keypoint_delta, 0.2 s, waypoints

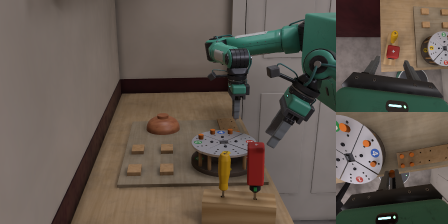R 240 493 1406, 0 100 0, 0 0 100, 17. L 250 384 925, -48 87 9, 19 0 98, 70. Base. Camera 635, -1 32 95, 100 2 0

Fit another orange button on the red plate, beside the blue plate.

R517497403498500515498500482 L501500501500499504498500495 B500500500
